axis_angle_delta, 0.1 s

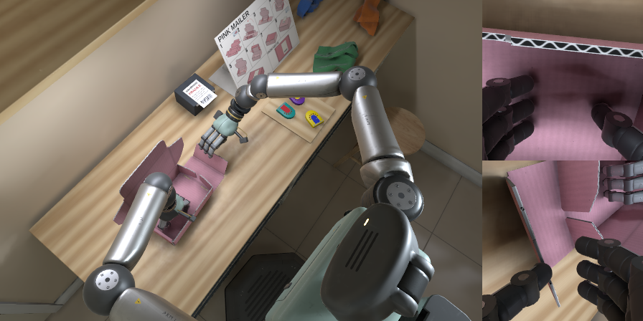R 599 -173 910, 6 71 -70, 4 70 72, 21, tips 0 -19 144, 23 20 147, 0 20 147, -23 20 147. L 542 76 840, 0 -1 -100, -17 99 -1, 50, tips 0 35 145, 23 -34 146, 0 -33 146, -23 -33 146. Base. Camera 214 185 1999, 23 -33 -91, -75 -66 5

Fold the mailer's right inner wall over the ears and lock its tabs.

right position: -0.1 0.2 -0.2; rotation: 0.55 0.77 0.33 0.4; gripper: 2.5; thumb: 0.0 -0.3 0.1; index: 0.0 0.0 0.0; middle: 0.0 0.0 0.0; ring: 0.0 0.0 0.0
left position: -0.1 0.0 -0.9; rotation: -0.97 0.25 -0.05 0.4; gripper: 3.5; thumb: 0.0 -0.4 0.0; index: 0.0 0.1 0.0; middle: 0.0 0.1 0.0; ring: 0.0 -0.2 0.1
base: 0.0 0.0 0.0
